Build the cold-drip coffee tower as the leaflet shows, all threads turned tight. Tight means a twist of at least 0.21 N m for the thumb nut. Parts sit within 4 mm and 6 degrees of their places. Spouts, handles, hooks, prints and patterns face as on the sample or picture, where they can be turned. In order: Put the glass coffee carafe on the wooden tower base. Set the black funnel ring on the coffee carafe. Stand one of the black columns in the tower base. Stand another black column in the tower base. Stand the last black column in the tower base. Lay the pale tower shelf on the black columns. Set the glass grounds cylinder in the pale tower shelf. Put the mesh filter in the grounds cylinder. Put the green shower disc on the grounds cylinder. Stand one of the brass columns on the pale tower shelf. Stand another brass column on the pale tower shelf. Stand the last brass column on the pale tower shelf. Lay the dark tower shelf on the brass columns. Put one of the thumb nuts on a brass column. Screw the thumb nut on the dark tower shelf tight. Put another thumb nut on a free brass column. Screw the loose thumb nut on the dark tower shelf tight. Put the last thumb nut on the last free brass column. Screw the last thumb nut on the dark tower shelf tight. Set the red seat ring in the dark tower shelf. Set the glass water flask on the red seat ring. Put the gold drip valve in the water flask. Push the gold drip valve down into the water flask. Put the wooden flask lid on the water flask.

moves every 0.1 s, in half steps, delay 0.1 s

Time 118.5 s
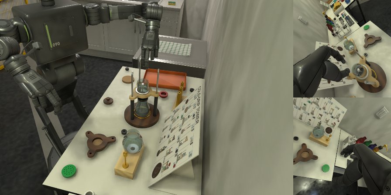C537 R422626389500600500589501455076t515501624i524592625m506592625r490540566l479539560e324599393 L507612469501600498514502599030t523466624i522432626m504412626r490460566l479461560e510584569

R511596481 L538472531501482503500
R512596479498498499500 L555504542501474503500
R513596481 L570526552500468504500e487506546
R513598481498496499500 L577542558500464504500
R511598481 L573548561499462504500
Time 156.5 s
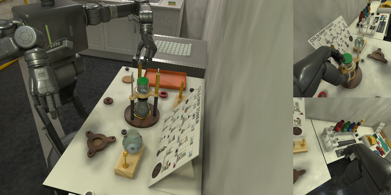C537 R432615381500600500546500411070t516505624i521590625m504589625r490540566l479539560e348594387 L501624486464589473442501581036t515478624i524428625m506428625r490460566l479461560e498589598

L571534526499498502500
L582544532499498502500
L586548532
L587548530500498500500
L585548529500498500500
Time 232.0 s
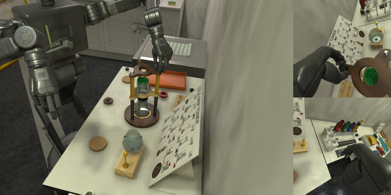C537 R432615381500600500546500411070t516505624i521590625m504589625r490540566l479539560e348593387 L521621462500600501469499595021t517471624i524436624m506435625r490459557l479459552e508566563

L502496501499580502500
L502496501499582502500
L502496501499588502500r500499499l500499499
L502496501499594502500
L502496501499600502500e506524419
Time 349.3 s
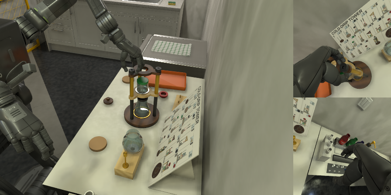C537 R434615341500600500583500444070t516505624i521590625m504589625r490540566l479539560e366593297 L490620455500600500400500495034t515477624i523429625m507429625r490460566l478461559e432552520

L500500500500388500500
L498498499500388500500
L496498499500396500500e528496406
L496498500502408501500
L497500503502434501500
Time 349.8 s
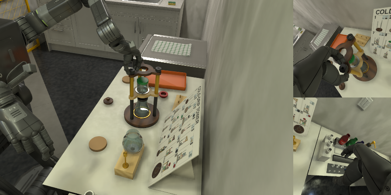C537 R434615341500600500583500444070t516505624i521590625m504589625r490540566l479539560e366593297 L491620454501600500448500415034t515477624i523429625m507429625r490460566l479461560e441553498

L497500503499466502500
hold
hold
hold
Lt500499500i500502500m499502500
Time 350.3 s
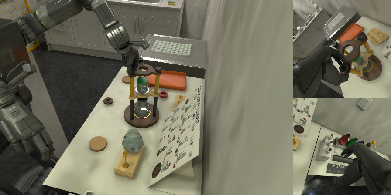C537 R434615341500600500583500444070t516505624i521590625m504589625r490540566l479539560e366593297 L490620455500600500468500405034t515477624i523429625m507429625r490460566l479461560e442554495

L500498500501506498500t500496500i500504500m499505500
L499498502501530498500i500504500
L499498504500560500500i500504500m500504500e484488543
L497498503499586502500t500497500i500503500
L497498503499602502500
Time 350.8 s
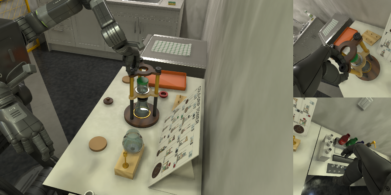C537 R434615341500600500583500444070t516505624i521590625m504589625r490540566l479539560e366593297 L491620454500600500442500419025t515474624i523434625m506434625r490460566l479461560e439552504

L497496503498610499500l500500499e470512600
L499498504498610499500t500494499i500504499m500504499r500500497l500500498
L499498502498610499500t500490497i499505498m500506497l501500497e465532596
L499500502498610499500m500505498r500500497
L499498502498600499500t499489497i499505499m500506498r500500497l501499497
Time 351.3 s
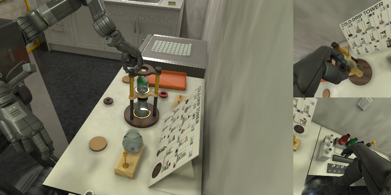C537 R434615341500600500583500444070t516505624i521590625m504589625r490540566l479539560e366593297 L491620454499600500400499504021t516472624i523436625m506436625r490460564l479461557e431559528

L499498502498592499500r500500497
L499498502500586500500i500505499r500500497l500500498e488534532
L499498502500584500500r500499497l500500498
L499498502500582500500e514556507
L499498502497584501500r500499497l500499498
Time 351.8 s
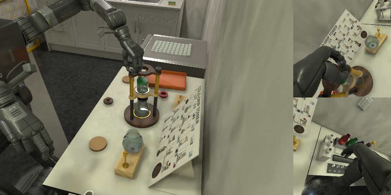C537 R434615341500600500583500444070t516505624i521590625m504589625r490540566l479539560e366593297 L490620454500600501434500575021t516472624i524436625m506436625r490459559l479460554e429570536

L501498503497588501500
L500498500499592502500
L500498500499600502500r500499499l500499498
L500498500499608502500e552516421
L500498500499612502500
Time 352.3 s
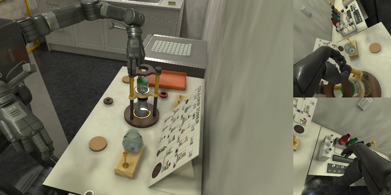C537 R434615341500600500583500444070t516505624i521590625m504589625r490540566l479539560e366593297 L491620455500600500511500599021t517471624i524436625m506436625r490458557l478459551e439579525

L500498500502612501500t497490498r500499499
L498498499502612501500e544500382
L498498499501606503500
L498498499501582503500e520488405
L496498499502558501500t497493498i499505499m500506498e508468433
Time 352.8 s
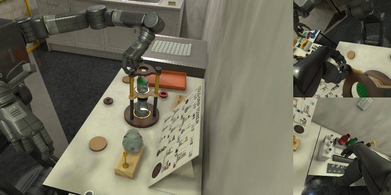C537 R434615341500600500583500444070t516505624i521590625m504589625r490540566l479539560e366593297 L491620455500600499588500548021t517471624i524435625m506435625r490457556l478458551e449579499

L496498500502546501500t497494498e501452441
L497496501502530501500i499504499e498460454
Li500503499m500505498
hold
Lt498492498m500506498
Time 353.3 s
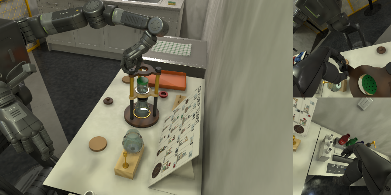C537 R434615341500600500583500444070t516505624i521590625m504589625r490540566l479539560e366593297 L491620455500600500598500522021t516472624i524436625m506435625r490457556l478458551e449572491

Lt498491498i499504499
Lt499495499i499502500m500504499
Lt500499500i500501500m500501500
L498498499500486500500t500501500i500499500m500499500
L498500499500458500500t500502500i500498500m500498500
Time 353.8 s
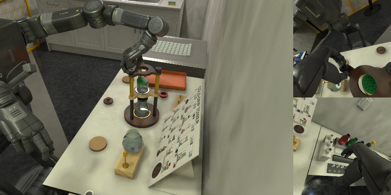C537 R434615341500600500583500444070t516505624i521590625m504589625r490540566l479539560e366593297 L491620454500600501597500525023t516472624i524435625m507434626r490457556l478458551e449572492

L497500501500428500500t499502500i500498500m500498500e487490570
L499500504500406500500t500503500i500498500m500497500e476494600
L498498506498392499500t500503500i500497500m500497500e468506620
L496496505498388499500i500496500m500497500r500501502l500501502
L497494503498388499500t500502500r500501504l500501503
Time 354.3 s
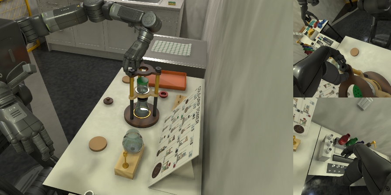C537 R434615341500600500583500444070t516505624i521590625m504589625r490540566l479539560e366593297 L491620455500600501546499589031t516476624i524430625m507430626r490458556l478458551e442571517

L497498501498390499500r500503505l501502506
L498498499498392499500m500499500r500501506l500501504e446470572
L496498499498400499500l500500502
L496496499499410497500r500499503l500500502e458448527
L497498501500418500500t499501500r500500502
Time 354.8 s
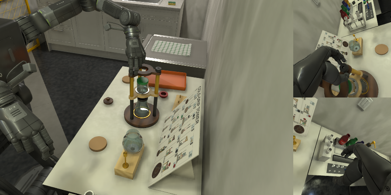C537 R434615341500600500583500444070t516505624i521590625m504589625r490540566l479539560e366593297 L491620455500600500457500590034t516477624i524429625m507428626r490459564l478460556e429563533

L497496501500422500500r500500502e471430487
L498498499500424500500i499500500l500500502
L496498499500426500500e487438465
L498498499500428500500l501500501e498468476
L499498502500428500500l501501501e512494479
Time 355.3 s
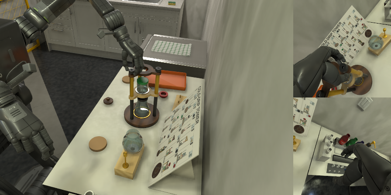C537 R434615341500600500583500444070t516505624i521590625m504589625r490540566l479539560e366593297 L490620455500600500410500544035t515478624i523429625m507428626r490459566l478460559e425548527

L500498500500418500500e527512474
L500498500500402500500e544528461
L500498500500392500500e554534445
L500498500500388500500
L498498499500388500500
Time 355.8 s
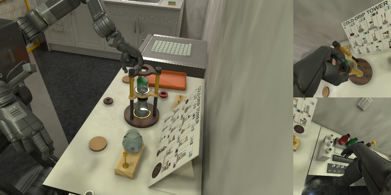C537 R434615341500600500583500444070t516505624i521590625m504589625r490540566l479539560e366593297 L491620455500600499408500460035t515478624i523429625m507428626r490459566l479461560e435553515

L498498499502386501500
L496498500502398501500
L496500500500414500500e521506427
L497500503500444500500
hold
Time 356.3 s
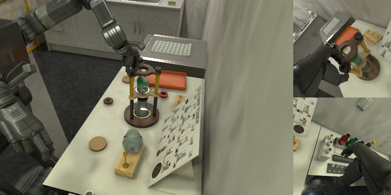C537 R434615341500600500583500444070t516505624i521590625m504589625r490540566l479539560e366593297 L491620454501600500466500406035t515478624i523429625m507428626r490459566l479461560e441553496

hold
L499498504500500500500
hold
Lt500497500i500504500m500505500
Lt500496500i500505500m500506500
L497498501499510502500t500496500i500505500m500506500
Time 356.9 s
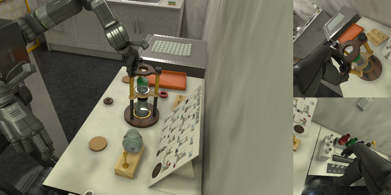C537 R434615341500600500583500444070t516505624i521590625m504589625r490540566l479539560e366593297 L491620455500600500468501405031t515477624i523431625m507431626r490459566l479461560e442553495

L497498501499536502500t500496500i500503500
L499498504498566499500t500501500i500501500m500502499
L499498504498590499500t500497499i500502499m500503498r500500499l500500499e477492575
L497498503498604499500t501492498i500504499m500505498r500500497l500500497
L497498503500608500500t501487497i500505498m500505498l501500497
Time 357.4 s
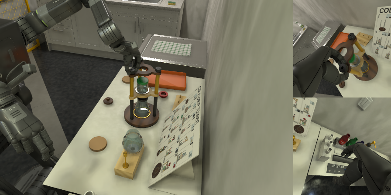C537 R434615341500600500583500444070t516505624i521590625m504589625r490540566l479539560e366593297 L491620454499600500425500434024t515474624i523435625m506435625r490459565l479461559e437553510

L497498501500610500500t500489498r500500497e468526599
L499498502498610499500t500489498i499506499m499505499r500500497l501499497
L497498501498608499500t500489497i499506499e464538585
L497498501498600499500m500506499r500500497l500500498
L499498502500592500500t499490497m500505498r499500497l500500498
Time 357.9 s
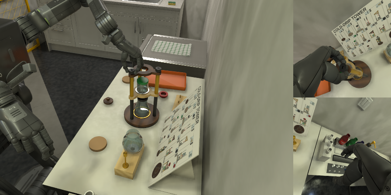C537 R434615341500600500583500444070t516505624i521590625m504589625r490540566l479539560e366593297 L490620455500600500403500526021t516472624i524435625m506436625r491460561l479460555e429561532

L500498500500586500500t499491498l500500498
L498498499498584499500t499492498i499505499m500504499r500499498l500499498e504548518
L499496502498582499500m500503499r500499498e515556506
L499498502500584500500l500499499
L499498502500588500500t499492498r500499499l500499499
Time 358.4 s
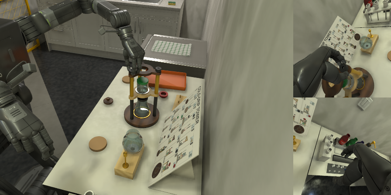C537 R434615341500600500583500444070t516505624i521590625m504589625r490540566l479539560e366593297 L491620455500600500448500586022t516472624i523435625m506436625r490459557l479460552e431574535

L497498501500594500500t498494498m500503499
L497498501500602500500m500502499r500498499
L498498499500608500500t498495499e554510418
L498498499502614501500t499493499m500504499
L497498501502614501500t499490498i499507498m500505499
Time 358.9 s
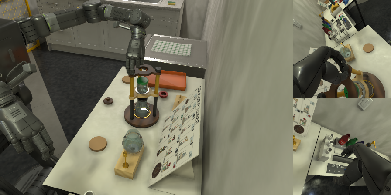C537 R434615341500600500583500444070t516505624i521590625m504589625r490540566l479539560e366593297 L491620455501600500534500594022t515472624i523435626m506436625r490457556l478459551e442579519

L497498501502614501500
L497498501502600501500t499493498i499506498m500503498e530494390
L497498501502576501500t499497499i500505499m500503499e514482416
L496498500504556501500t499498499i500504499m500501499r499500501e504462431
L497498503504542500500t499497499i499505498r499501502l500500501e500452442
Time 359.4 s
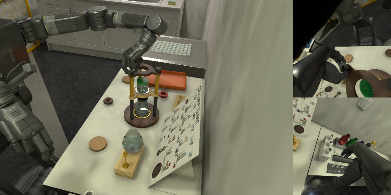C537 R434615341500600500583500444070t516505624i521590625m504589625r490540566l479539560e366593297 L491620454500600498593501536022t515472624i524435626m506436625r490457556l478459551e449576495

L499496504503524499500t500494499m500502500
Lt500491498i499507498m500504499r501500500
Lt501491498r500499499l500500499
hold
Lt500493499i499506499m500503499
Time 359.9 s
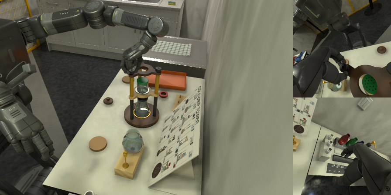C537 R434615341500600500583500444070t516505624i521590625m504589625r490540566l479539560e366593297 L491620454500600500597500522021t514471624i524435625m506436626r490457557l478459552e449572491

Lt500497499i500503499m500501499
Lt500501500i500499500m500499500l500500501
L499498504500478500500r501500501
L499498504500448500500t500502500i500498500m500498500e492492546
L499500504500420500500t500502500i500498500m500498500
L497500503500402500500t500504500i500496500m500496500
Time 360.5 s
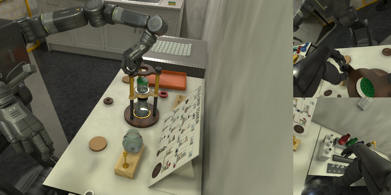C537 R434615341500600500583500444070t516505624i521590625m504589625r490540566l479539560e366593297 L491621454500600501585500553026t514474624i524432625m506434626r491457558l478459552e447571500

L497498503500392500500e465510619
L497496503498388499500m500495500r499501501l500500501
L497496501498388499500m500497500r500502503l501501504
L497496501498388499500r499501503e442476587
L496496499498394499500t501501501r500503504l501502505
